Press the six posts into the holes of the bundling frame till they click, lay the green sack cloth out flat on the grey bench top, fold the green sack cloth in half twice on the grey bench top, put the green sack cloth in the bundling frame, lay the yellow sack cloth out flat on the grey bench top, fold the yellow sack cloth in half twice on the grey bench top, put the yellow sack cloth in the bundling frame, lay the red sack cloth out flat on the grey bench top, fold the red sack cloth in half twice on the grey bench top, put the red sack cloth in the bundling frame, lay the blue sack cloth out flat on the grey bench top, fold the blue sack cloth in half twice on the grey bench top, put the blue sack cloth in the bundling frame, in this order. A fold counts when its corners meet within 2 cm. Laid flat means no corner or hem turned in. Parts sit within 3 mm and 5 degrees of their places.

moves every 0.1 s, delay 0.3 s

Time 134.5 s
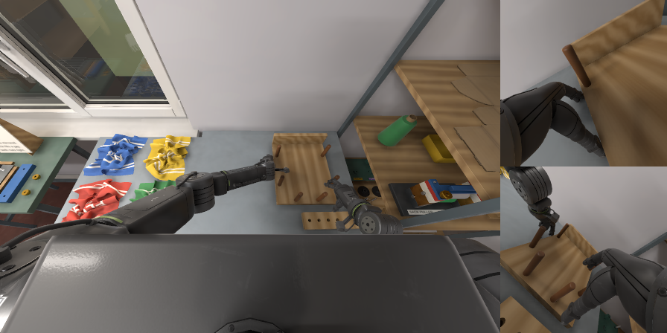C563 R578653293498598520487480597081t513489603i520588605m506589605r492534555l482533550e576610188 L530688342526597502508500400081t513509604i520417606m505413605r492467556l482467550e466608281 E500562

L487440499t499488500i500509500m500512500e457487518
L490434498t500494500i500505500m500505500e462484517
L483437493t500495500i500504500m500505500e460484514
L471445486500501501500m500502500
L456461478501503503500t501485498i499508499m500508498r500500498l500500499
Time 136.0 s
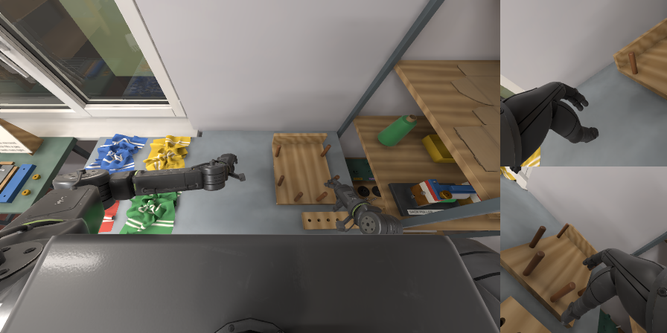C563 R578653293498598520487480597081t513489603i520588605m506589605r492534555l482533550e576610188 L483654322517598509500509400040t513487605i520435605m505434605r492466556l482467550e407596277 E500562

L437498466504504506500e459464455
L438498466504504506500e463461454
L438498466504504505500e468458453
L439499467503503505500e473456457
L441499468503503505500
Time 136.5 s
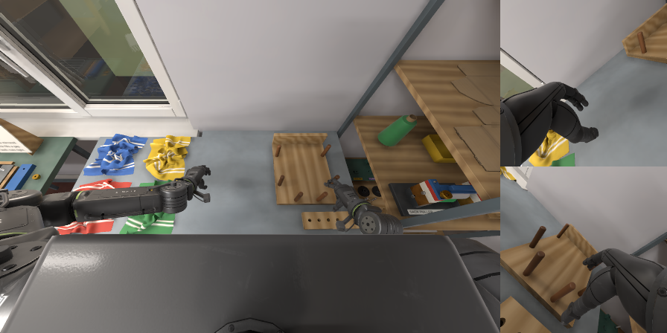C563 R578653293498598520487480597081t513489603i520588605m506589605r492534555l482533550e576610188 L457653308510598515494515401040t513487605i520434605m505434605r492466556l482467550e386584260 E500562

L449499473503503504500
L459499477502503503500
L473499485501502502500
hold
hold
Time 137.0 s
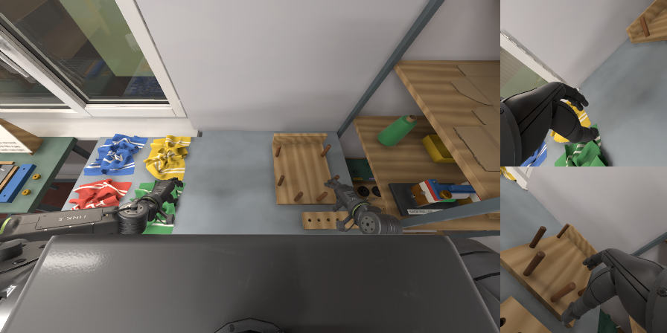C563 R578653293498598520487480597081t513489603i520588605m506589605r492534555l482533550e576610189 L433653296505598519488520403040t513487605i520434605m505434605r492466556l482467550e376567243 E500562

hold
hold
hold
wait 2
L502500500
hold
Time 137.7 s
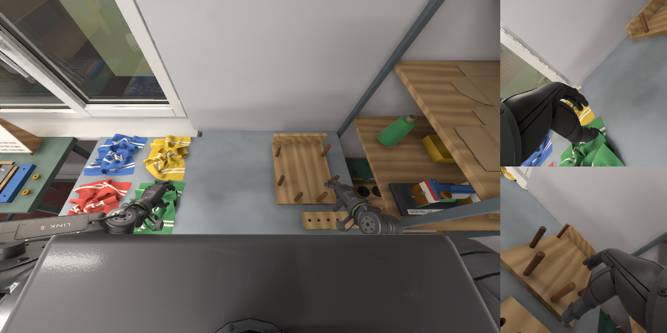C563 R578653293498598520487480597081t513489603i520588605m506589605r492534555l482533550e576610189 L428652293503598520486520403040t513487605i520434605m505434605r492466556l482467550e374562239 E500562

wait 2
L500499500
B499503500
B495509500
B490518500
L498500498501500500500 B486527500
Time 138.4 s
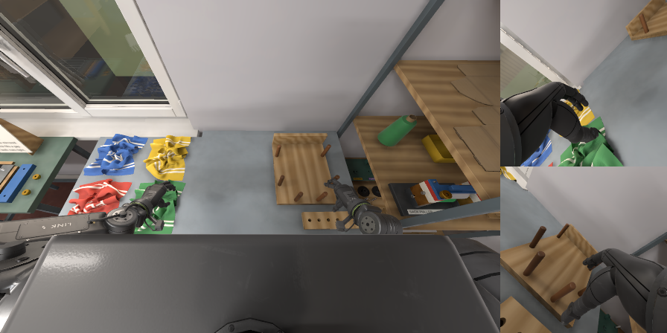C563 R578653293498598520487480597081t513489603i520588605m506589605r492534555l482533550e576610188 L428652293503598520486520403040t513487605i520434605m505434605r492466556l482467550e374562239 E500562

B482536500
B478543500
B475549499
B473554499
B471558500
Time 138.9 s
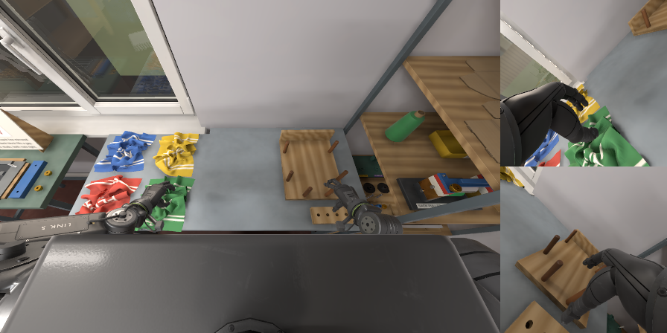C563 R577653293497598520487480597081t513489603i520588605m506589605r492534555l482533550e578610189 L427652293503598520486520403040t513487605i520434605m505434605r492466556l482467550e376562239 E500562

B469561500
B468563500
B468563500
B469561500
B470559499
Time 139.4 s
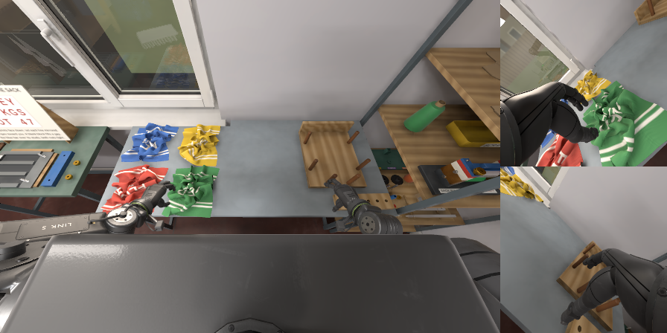C563 R578653293498598520487480597081t513489603i520588605m506589605r492534555l482533550e576610188 L428652293503598520486521403040t513487605i520434605m505434605r492466556l482467550e374562239 E500562

B472555499
B474550500
B477544500
B481538500
B485530500
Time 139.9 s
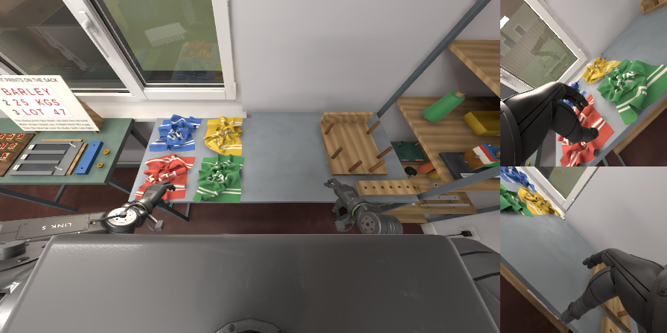C563 R578653293498598520487479597081t513489603i520588605m506589605r492534555l482533550e580610190 L428653293503598520486521403040t513487605i520434605m505434605r492466556l482467550e378562240 E500562

B490521500
B494512500
hold
hold
hold
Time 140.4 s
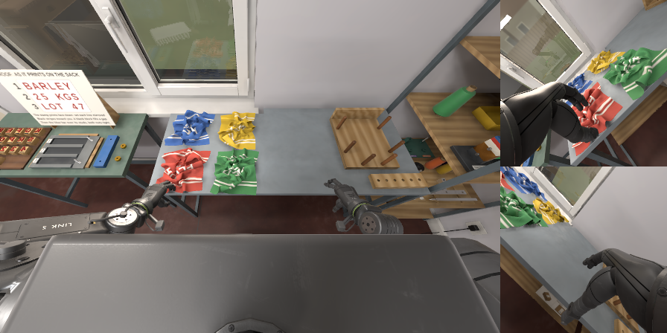C563 R579653293498598520487479597081t513489603i520588605m506589605r492534555l482533550e578610189 L429653293503598520486521403040t513487605i520434605m505434605r492466556l482467550e376562239 E500562

hold
hold
hold
hold
hold
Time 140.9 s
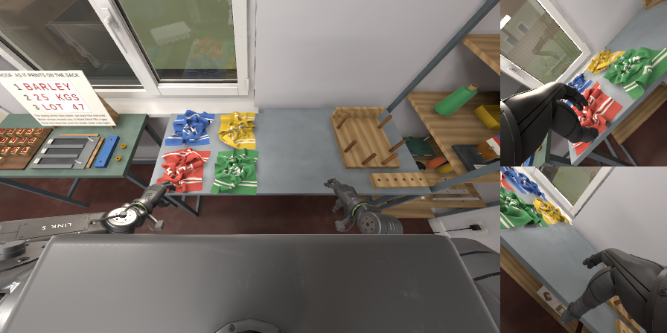C563 R578653293498598520487480597081t513489603i520588605m506589605r492534555l482533550e576610188 L428652293503598520486521403040t513487605i520434605m505434605r492466556l482467550e374562239 E500562

R490504503499501500500t500502500i500498500m500498500 L507503503499501500500t500498500i500501500m500501500
R478507507498502500500t500507501i500493500m500492500e483511508 L512506507498502501500t500495500i500502500m500502500r500500499l500500499
R462510513497503500500t500512501i500489500m500487500e480515513 L519511512497503501500t500498500i500501500m500501500
R451513516496504500500t500515500i500491499m500487500e481516518 L524514516496504501500
R444516519496505500500t500513500i500490499m500488500e480518522 L528516518496505501500
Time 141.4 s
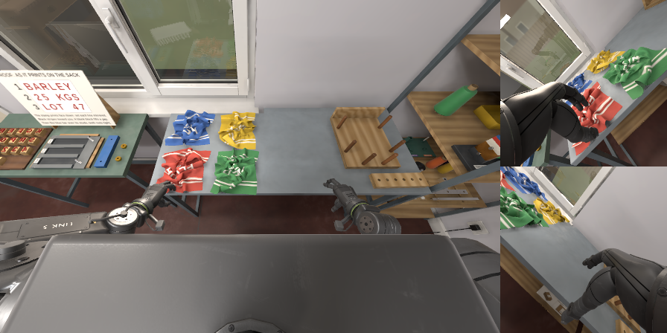C563 R576654293498598520487480597081t513491604i520585606m506588605r492534555l482533550e575610189 L429653294503598520486520403039t513486605i520435605m505435605r492466556l482467550e374562239 E500562

R441517520496506500500t500513500i500488500m500488500e479518525 L530517519496505501500t500501500
R440517520496506501500t500505500i500497500m500498500e479518528 L531517519496505501500
R439516520495505501500t500511499i500496500m500496499r500500499l500500499e480518531 L531517519495505501500
R439516520495505501500t500503500i500496500m500496500r500501500l500501500e482517534 L531517519495505502500
R439516520495505500500t500503500i500497500m500497500l500501500e484516538 L531517519495505502500
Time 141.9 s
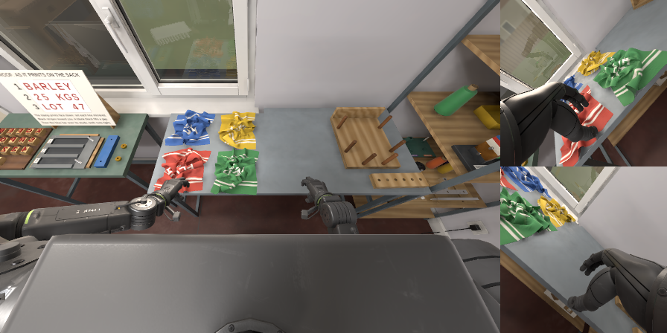C563 R553661301499599513495487599044t513511604i520568605m506568605r492534555l482533550e565619198 L440660301503599514479514403037t513485605i520436605m505436605r492466555l482467550e379575249 E500562

R439517519496505500500t501509499i500494500m500494500r500500498l500500499e485514541 L532517519496505502500
R439517519496505500500t500499500i501500500m500500501r500499500l500499500e486513545 L532516519496505501500
R439517519496505501500t500505500i500496500m500497500r500500499e486511549 L530515518496506501500
R440517519496505501500t499495501i500501500m500501500r500500501e486508553 L528516517495506501500
R445522518496505501500e488505555 L527523517496505501500
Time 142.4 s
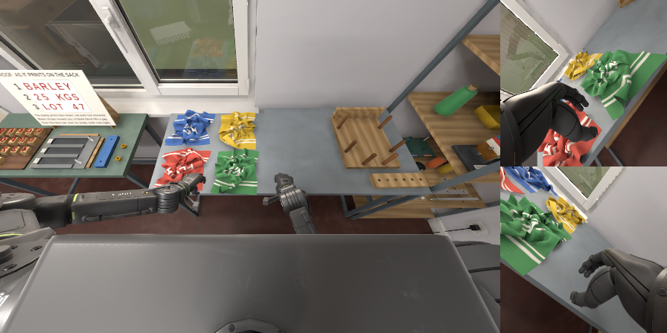C563 R527668309500600506503494600031t513520604i520563605m506563605r492534554l482533549e557625214 L453668309501600506472506404037t513485605i520436605m505436605r492466555l482467550e387585260 E500562

R452529515496505500500e485502550 L526531516496504501500
R468536510e489500538 L520537511
R483540505e497499529 L512539506
R494536501e502499519 L505535501
R500529499 L503528499
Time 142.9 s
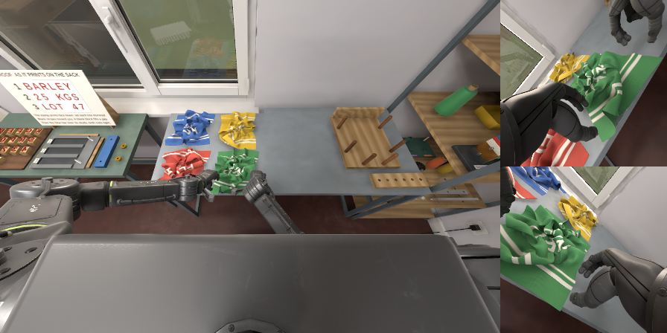C563 R504679316501600501510499599036t512515605i520564605m506564605r492534555l482532550e551627235 L464679316500600500465500406037t513485605i520436605m505436605r492466555l482467550e398593270 E500562

R501518498 L501517499
hold
L501502499
Rt501499500
hold
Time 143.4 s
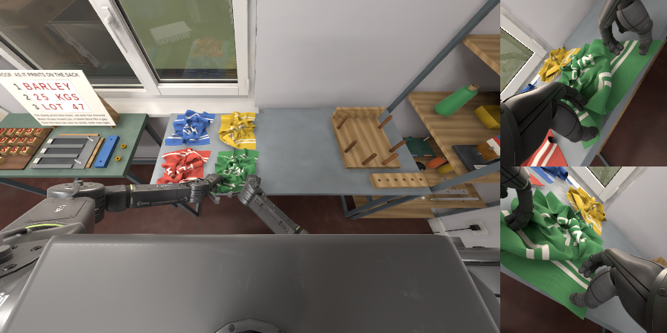C563 R503690317501600500510499599037t512515605i520564605m506564605r492534555l482532550e551627240 L465690317500600500465500406037t513486605i520436605m505436605r492466555l482467550e403599270 E500562

hold
Rt501505500i500495500m500495500 Lt500495500i500505500m500505500
hold
Li500505500
Rt501505500i500495500m500495500 Lt500495500i500505500m500505500
Li500505500m500505500
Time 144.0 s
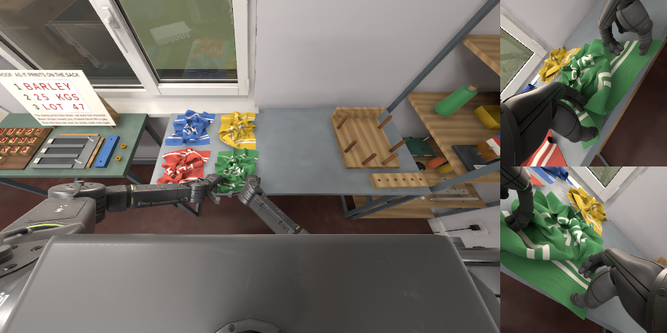C563 R502690317500600500510500599032t512517604i520560605m506561605r492534555l482532550e551627240 L465690317500600500465500406033t512484605i520439605m505439605r492466555l482467550e403599270 E500562

Rt501505500i500495500m500495500 Lt501495500i500505500m500505500
Rt501505500i500495500m500495500 Lt501494500i500506500m500505500
Rt501505500i500495500m500495500 Lt501494500i500506500m500505500
Rt500506500i500495500m500495500 Lt501493500i500506500m500505500
Rt500506500i500495500m500495500 Lt500493500i500506500m500505500
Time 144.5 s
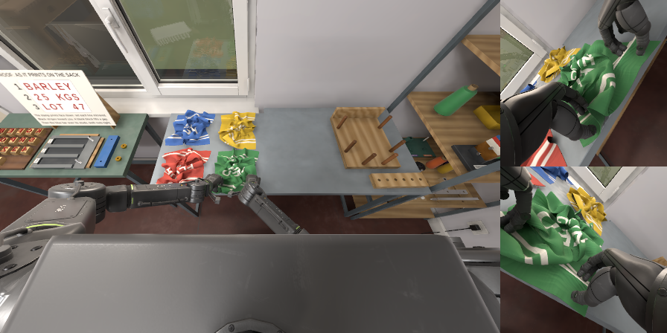C563 R502690317500600500510500599022t512520605i520554605m506554605r492534555l482532550e551627240 L465690317500600500465500406023t512481605i520446606m505446605r492466555l482467550e403599271 E500562

Rt500506500i500495500m500495500 Lt500494499i500506500m500505500
Rt501507500i500495500m500495500 Lt501497499i500506500m500505500
Rt501508499i500494500m500495500 Li500507499m500505500
Rt501508499i500494499m500495500 Li500507498m500505500
Rt500507500i500494499m500495500 Lm500505500
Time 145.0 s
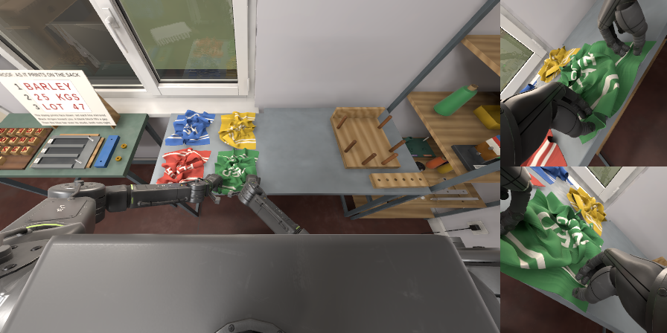C563 R502690317500600500510500599009t512525605i520546606m506547605r492534555l482532550e551627241 L465690317500600500465500406009t512476605i520455606m505454605r492466555l482467550e403599271 E500562

Rt500502500i500495499m500494500 Lm500505500
Rt501507498i499497499m499497498 Lt501495499i499500500m500501499
R502503499t501516495i497493497m499492496r500500499l500501499 Lt501488497i498503499m499503498r500500498l500500499
Rt502523492i497491496m498490494r500500497l501500498 Lt502481494i497506497m499505496l501500498
Rt503525491i497491496m499489495 Lt502483495i498507497r500500497
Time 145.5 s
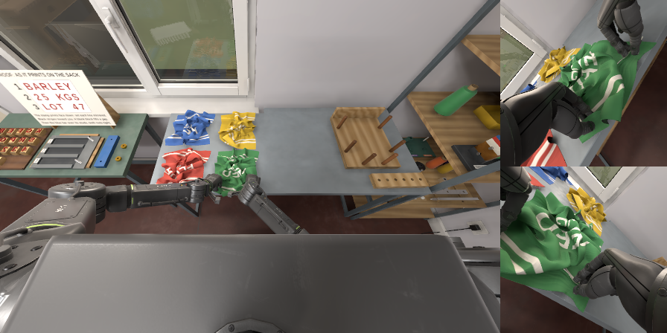C563 R502690317500600501510499599001t512527606i521540605m506542606r492534555l482532550e551627240 L465690317500600500465500406002t512476604i520461604m505461605r492466555l482467550e403599271 E500562

Rl501500498 Lt502484495i498508497m500505497l501499498
Ri496494497r500500498l501500498 Lm500506497r500500498l500500498
Rr500500498 Lt502483494i496509496m499507497r500500498l500500498
Rr500500498l500500498 Lr500500498l500500498
Rr500500498l500500498 Lr500500498
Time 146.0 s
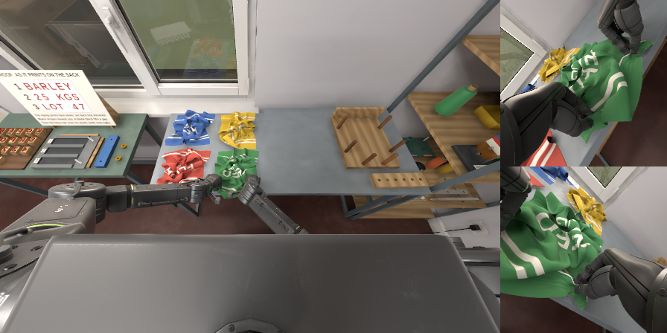C563 R502690317500600500510500599000t510530605i521537604m502540606r492534552l483533547e551627240 L465690317500600500465500406000t513471604i521462604m506461604r492466552l483467547e403599271 E500562

Rr500500498 Lt501482494m498507496r500500498l500499498
Ri497491496r500501498l500501498 Lr500499498
R502499499 L500497499
R502488499 L500486499m498508496l500499499
R502474500r499501499l500501499 L501472501r499499499
R503458502 L502456503501499500500
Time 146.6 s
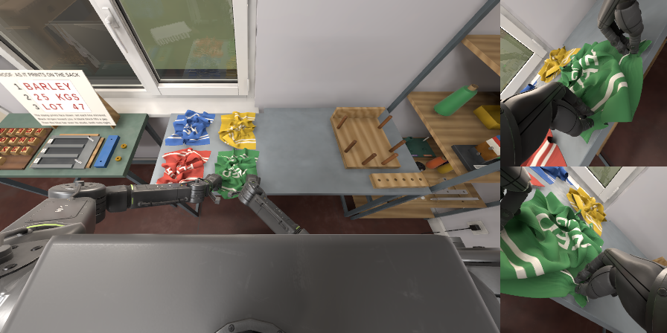C563 R503690317500600500510500599000t511531605i520539605m502540606r492534548l482534544e551627240 L465690317500600500465500406000t513472604i521462604m506462604r492466548l482466544e403599270 E500562

R506450505503499500500 L502449505503497500500t502481493e483477504
R509450508507498500500r500501499l500501500 L503449508508493499500r500499499e486483500
R511452511512496500500 L504452511512488498500e491491497
R514450514515496499500 L504451514515485497500
R516447516516495499500r500501500e522499504 L504447517516484497500r500499500
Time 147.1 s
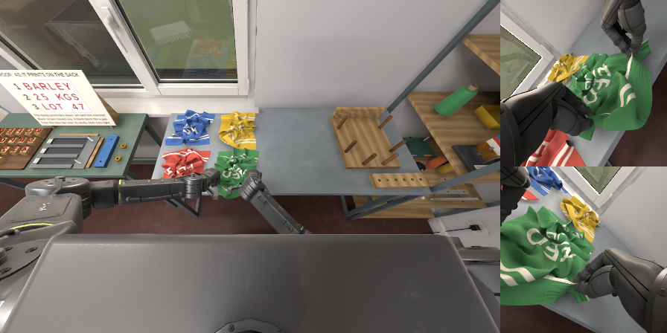C563 R504676318500600502510498599000t511532605i520540605m502540606r491535547l482535543e553627238 L465676318500600502467502406000t513471604i521462604m505463605r491465547l482465543e399593271 E500562

R517443518516495499500e522498508 L505443519516484497500
R518440519516495499500e522497511 L506440520516485498500
R518438519516496500500e519497512 L507438520516486498500
R519437519517497500500e518496513 L509437519517489498500
R519437518518498500500e516496513 L510437518518493498500
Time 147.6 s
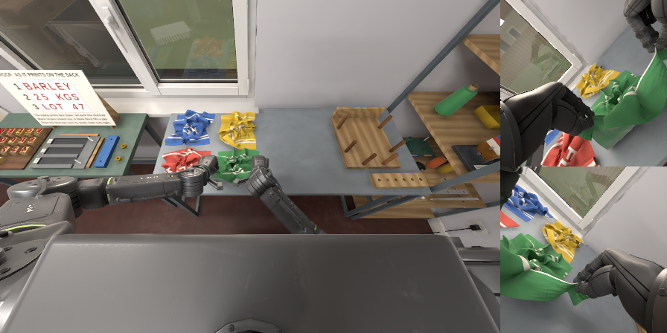C563 R509654325500597522503478597000t511532605i520540605m502540606r492536547l482535543e561627239 L467654325502597523487523403000t513471604i521462604m505463605r492464547l482465543e396590269 E500562

R519437517518499500500e515496513 L510437517519496499500
R520437517518500499500e513495515 L510437517518498500500
R520437517518500500500e512494518 L511436517518500500500e507504504
R520437518517500500500e512493521 L511436517517500500500e510516498
R520437518517500500500e511493523 L510437517517500500500e514523495
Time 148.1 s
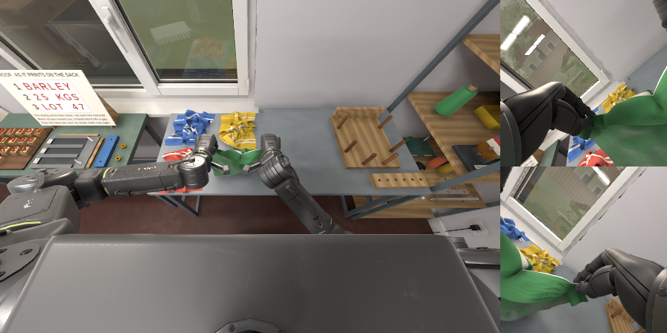C563 R517625335499588547500453588000t511532605i520540605m502540606r492536547l482535543e569625245 L470625335500588548500548412000t513471604i521462604m505463605r492464547l482465543e397588274 E500562

R520437517517501500500e510491525 L509437517517500500500e516520500
R519437517517501500500 L510438517517500500500e519516505
R518439516516500500500 L510439516517500500500e522517506
R517444515515500500500 L509444515515500500500e525519505
R515454512512500500500 L508453512513500500500e524519504
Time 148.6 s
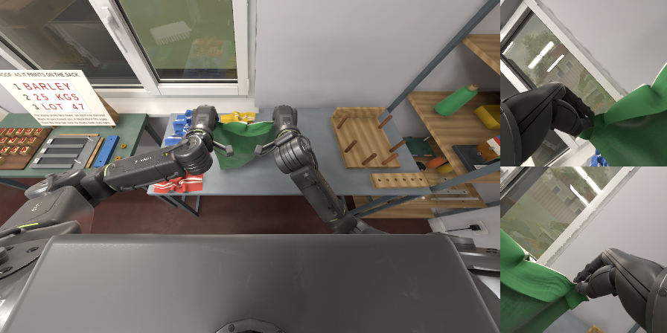C563 R525601343500576565500435576000t511532605i520539605m502540606r492536547l482535543e573623252 L474601342500576565500565424000t513471604i521462604m505463605r492464547l482465543e401593274 E500562

R511465508509500500500 L505465509510499500500e521515503
R507479504506500500500 L503479505e513509502
Le507505500
L500496499502500500500
hold
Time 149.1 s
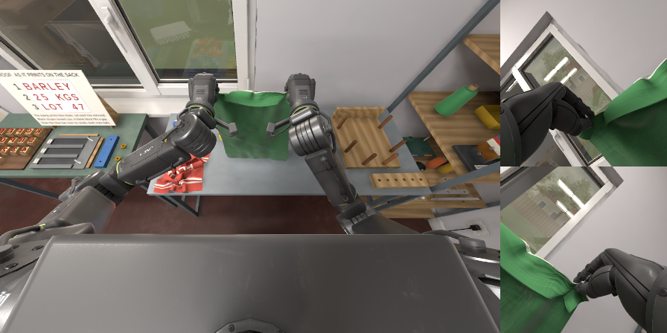C563 R531580349500563578500422563000t511532605i520539605m502540606r492536547l482535543e577618262 L477580348500563578500578437000t513471604i521462604m505463605r492464547l482465543e411600276 E500562

L500499499
hold
hold
hold
hold
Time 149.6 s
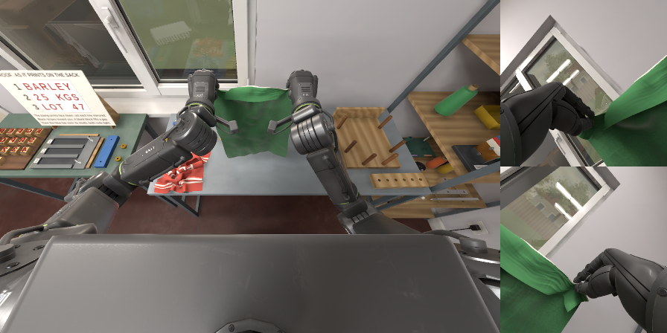C563 R531580349500562579500421562000t511532605i520539605m502540606r492536547l482535543e577618262 L477579349500561579500579439000t513471604i521462604m505463605r492464547l482465543e411601276 E500562

R500499498 L500499497
hold
R500499498
hold
hold
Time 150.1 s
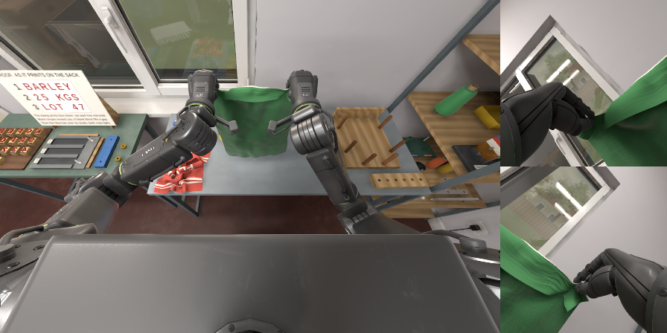C563 R531580349500562579500421562000t511532605i520539605m502540606r492536547l482535543e577618262 L477579348500561579500579439000t513471604i521462604m505463605r492464547l482465543e411601276 E500562

hold
hold
hold
B501498500
B504492500
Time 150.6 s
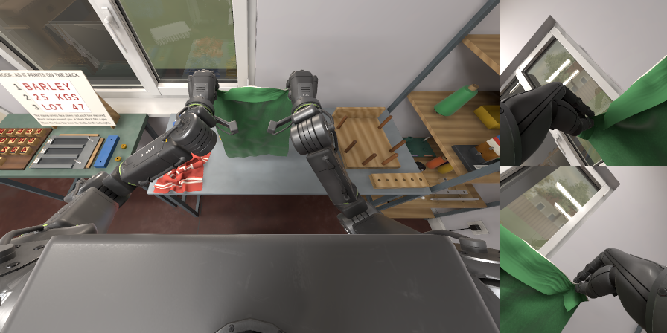C563 R531580349500562579500421562000t511532605i520539605m502540606r492536547l482535543e577618262 L477579348500561579500579439000t513471604i521462604m505463605r492464547l482465543e411601276 E500562

B508483500
B514472500
L506500501 B519462500
B523454500
B525448500
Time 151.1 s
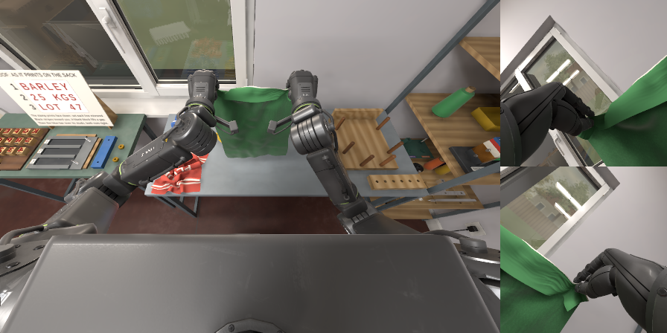C563 R532579349500562579500421562000t511532605i520539605m502540606r492536547l482535543e579618263 L478579349500561579500579439000t513471604i521462604m505463605r492464547l482465543e414601277 E500562

B528443500
B529440500
B530439500
B529441499
B528444499
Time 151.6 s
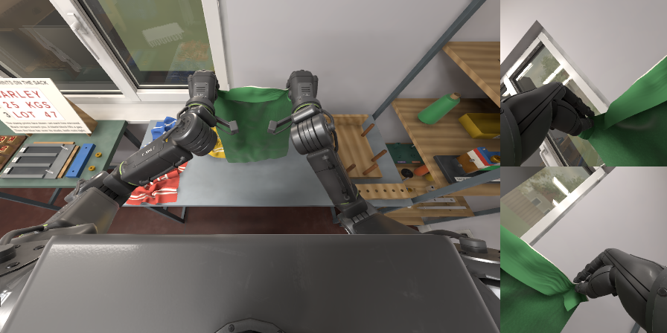C563 R531580349500562579500421562000t511532605i520539605m502540606r492536547l482535543e577618262 L477579349500561579500579439000t513471604i521462604m505463605r492464547l482465543e412601276 E500562

B525449500
B521456500
B517464500
B513473500
B508484500
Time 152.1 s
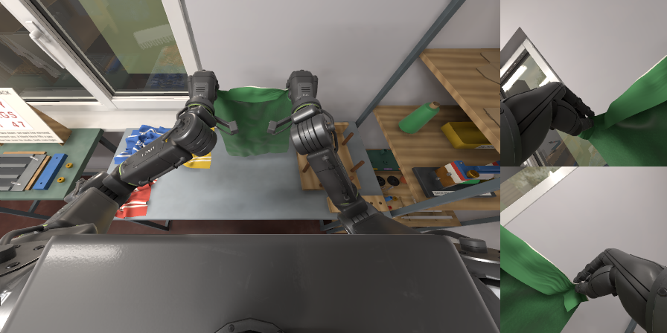C563 R531580349500562579500421562000t511532605i520539605m502540606r492536547l482535543e574618260 L477579348500562579500579438000t513471604i521462604m505463605r492464547l482465543e408601274 E500562

hold
hold
hold
hold
hold
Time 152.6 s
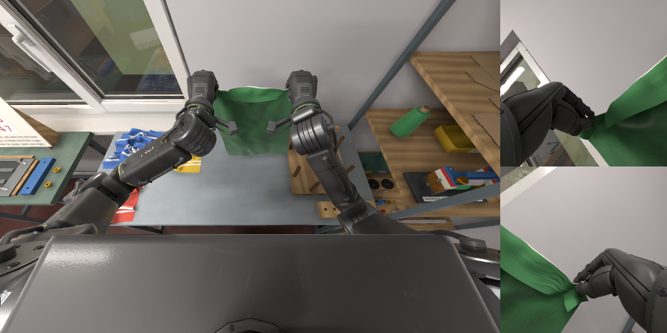C563 R531580349500562579500421562000t511532605i520539605m502540606r492536547l482535543e576618262 L477579348500561579500579439000t513471604i521462604m505463605r492464547l482465543e410601275 E500562

hold
hold
hold
hold
hold
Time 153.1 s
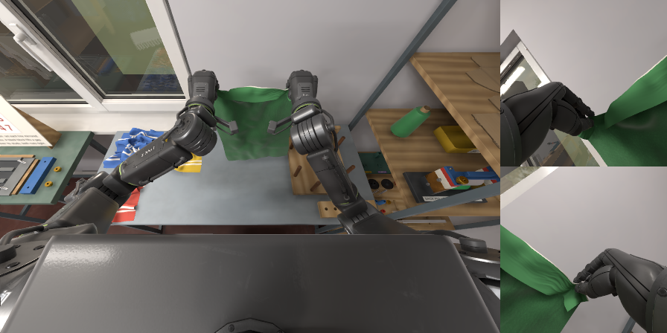C563 R531580349500562579500421562000t511532605i520539605m502540606r492536547l482535543e577618262 L477579348500562579500579438000t513471604i521462604m505463605r492464547l482465543e411601276 E500562

R500502512 L500502512e508506500
R500504527 L500504527e512507502
R499507545499500500500 L499507545499500500500e515503509
R499509557 L498509557e515495516
R498510565499500500500 L498511565499500500500e516490522
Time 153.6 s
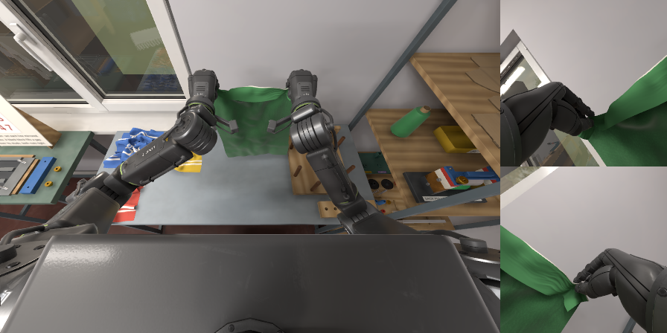C563 R531580351500562579500421562000t511532605i520539605m502540606r492536547l482535543e577618263 L477579351500561579500579439000t513471604i521462604m505463605r492464547l482465543e412601276 E500562

R498510567499500500500 L497511568499500499500e519488525
R498512567499500500500 L497513567499500499500e522487525
R498515560498499500500 L498516560498500499500e522489522
R499525529497499500500 L498525530497500500500e513498508
R499535494496500500500 L499535494495500500500e500511491
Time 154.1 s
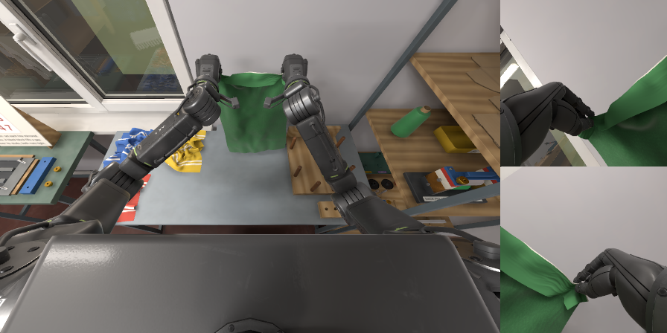C563 R530585379500564577500423564000t511532605i520539605m502540606r492536547l482535543e571611277 L477585378500563577500577437000t513471604i521462604m505463605r492464547l482465543e420599284 E500562

R500539463495500500500 L499539463495500500500e489520475
R500539446495500500500 L499538446495500500500e485523467
R500539441496500500500 L500539442496500500500e484522463
R500541442495500500500 L501541442495500500500e485521462
R500544445493500500500 L501544445493500500500e487518463
